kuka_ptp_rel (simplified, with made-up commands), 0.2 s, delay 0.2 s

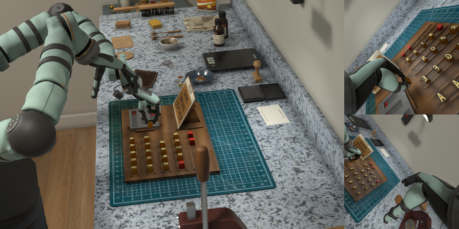R joints 115 84 -60 120 134 -115 103, 419 -207 326, 0 0 -100, 100 0 0, 81, tips 13 -10 103, 18 89 104, 3 90 105. L joints 110 47 -100 99 91 -65 92, 550 58 71, -9 1 -100, -98 17 9, 3, tips 13 -29 104, 13 -52 105, 5 -37 56. Torso joints 238. Base. Camera 260 -1457 952, 20 85 -49, 96 -27 -6

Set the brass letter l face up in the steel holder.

R: PTP_REL {A1 0.08, A2 -0.05, A3 -0.03, A4 0.02, A5 0.04, A6 -0.05, A7 0.10}
L: PTP_REL {A1 -0.30, A2 4.55, A3 -0.38, A4 3.64, A5 1.97, A6 -0.66, A7 -2.12}
L: GRIP(0.0)
L: SET_middle({middle_x 0.1, middle_y -0.6, middle_z -1.4})
